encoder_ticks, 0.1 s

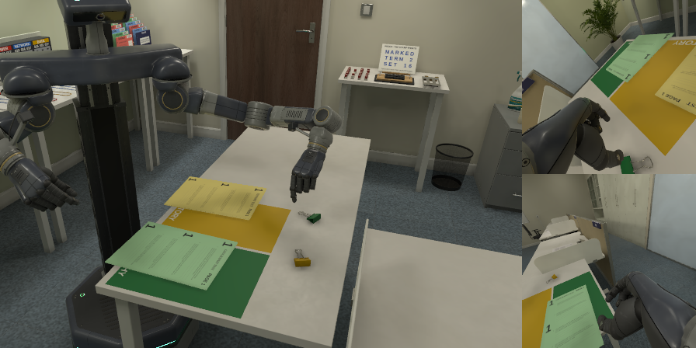R joints 73 64 -64 117 84 -68 51, 451 -158 983, 0 71 -71, 100 0 0, 15, tips 16 24 124, 16 65 125, 6 44 74, -10 40 65, -21 40 59. L joints 69 76 -65 55 100 -93 -75, 495 460 866, 0 -1 -100, -49 87 -1, 38, tips 15 -11 124, 15 -83 125, 6 -44 74, -10 -40 66, -22 -39 59. Torso joints 469. Base. Camera 1406 -183 1490, -78 43 -45, 47 88 3
2879,2779,1318,3382,3002,1272,2624,15,16,24,124,16,65,125,6,44,74,-10,40,65,-21,40,59,2828,2908,1312,2670,3188,987,1191,38,15,-11,124,15,-83,125,6,-44,74,-10,-40,66,-22,-39,59,469,0,0,2048

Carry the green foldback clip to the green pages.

2877,2779,1318,3381,3001,1272,2623,0,17,38,120,17,53,120,6,44,72,-10,40,65,-21,39,58,2757,2945,1319,2471,3183,932,1017,38,15,-10,124,15,-83,125,6,-44,75,-10,-39,66,-21,-39,59,469,0,0,2048
